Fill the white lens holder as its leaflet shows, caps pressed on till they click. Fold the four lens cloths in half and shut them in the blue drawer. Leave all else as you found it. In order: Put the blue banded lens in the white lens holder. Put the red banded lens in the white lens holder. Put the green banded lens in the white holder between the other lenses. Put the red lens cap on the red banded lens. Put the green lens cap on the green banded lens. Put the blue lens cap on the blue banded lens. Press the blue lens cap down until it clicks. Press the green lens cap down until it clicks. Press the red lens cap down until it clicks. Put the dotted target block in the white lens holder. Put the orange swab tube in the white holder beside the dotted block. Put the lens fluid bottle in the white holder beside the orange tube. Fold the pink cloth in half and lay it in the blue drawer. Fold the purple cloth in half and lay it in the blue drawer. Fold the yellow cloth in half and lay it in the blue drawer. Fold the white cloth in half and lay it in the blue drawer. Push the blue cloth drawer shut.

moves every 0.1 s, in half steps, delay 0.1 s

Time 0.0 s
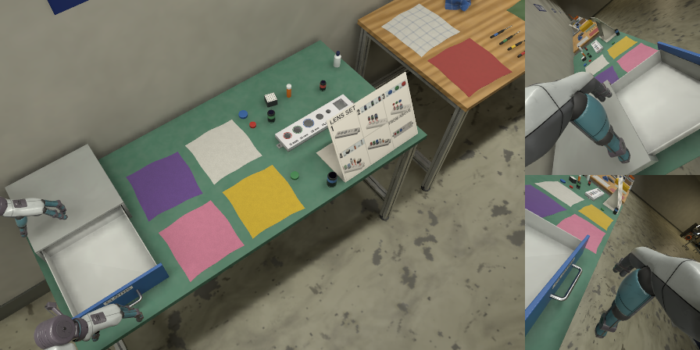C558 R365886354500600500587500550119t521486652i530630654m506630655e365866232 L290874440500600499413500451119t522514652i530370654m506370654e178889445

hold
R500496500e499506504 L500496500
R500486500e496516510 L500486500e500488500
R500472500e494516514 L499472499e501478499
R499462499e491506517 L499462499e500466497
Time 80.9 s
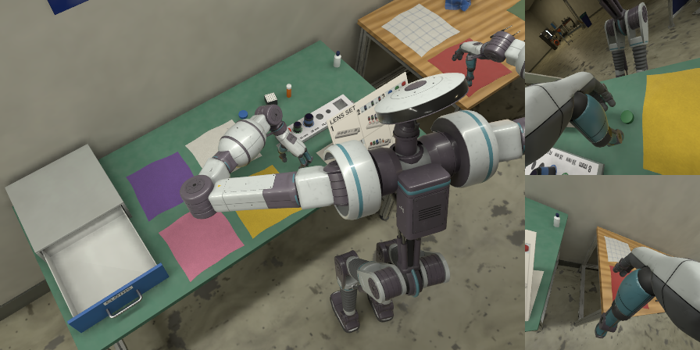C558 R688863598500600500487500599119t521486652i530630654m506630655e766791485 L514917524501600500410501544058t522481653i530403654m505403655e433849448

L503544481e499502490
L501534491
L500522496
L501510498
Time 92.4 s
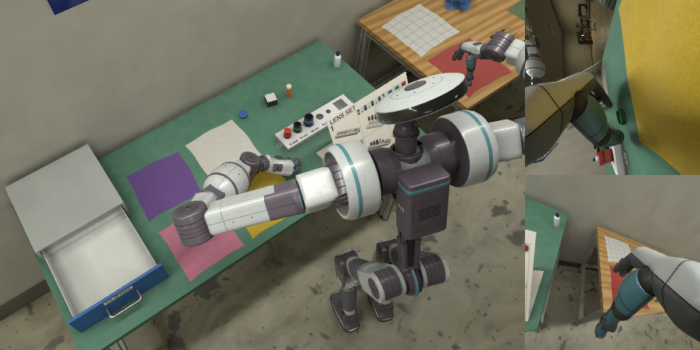C558 R688864598500600500487500599119t521486652i530630654m506630655e766792485 L509928535525560576405500531038t521482653i521402654m508446593e432835417

L499506497
hold
L500506500
L500506500
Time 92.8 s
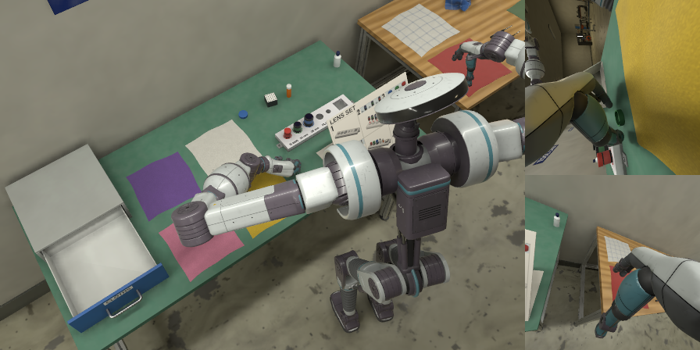C558 R688864598500600500487500599119t521486652i530630654m506630655e766792485 L509929535526560576405500532038t521482653i521402654m508446593e432835417

L500506500
L500504500
L500504500
L500506500
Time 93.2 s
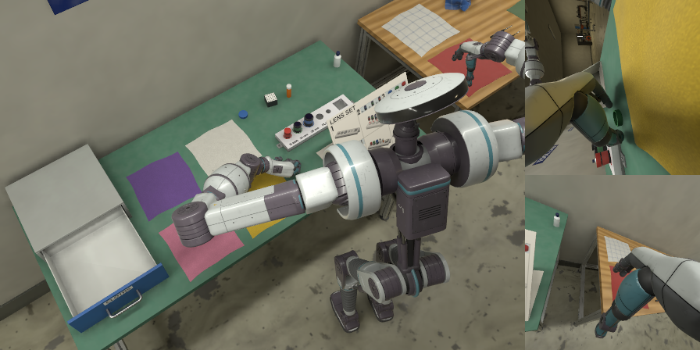C558 R688864598500600500487500599119t521486652i530630654m506630655e766792485 L509930535526560576405500532038t521482653i521402654m508446593e432836417

L500506500
L500506500
L500504500
L500504500
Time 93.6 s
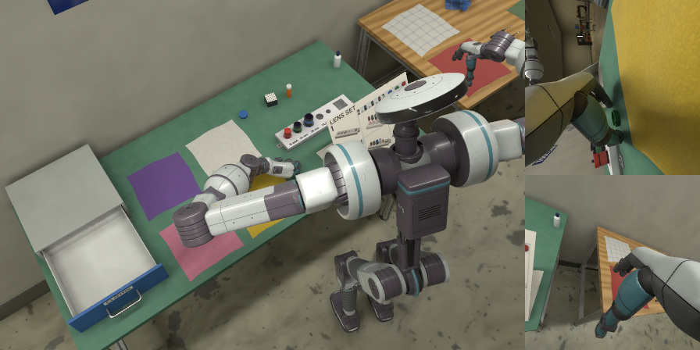C558 R688864598500600500487500599119t521486652i530630654m506630655e766792485 L509931535526560576405500532038t521482653i521402654m508446593e432837417

L500500500
hold
Lt501500500
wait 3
Lt500499500i500501500
Lt500495500i500504500
Li500505500
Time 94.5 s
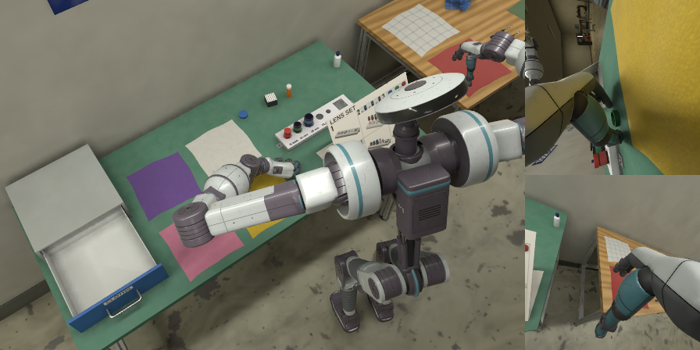C558 R688864598500600500487500599119t521486652i530630654m506630655e766792485 L509931535526560576405500532037t521482653i521403655m508446593e432837417

Lt500495500i500505500
Lt500496500i500505500
Lt500496500i500505500
Lt500496500i500505500
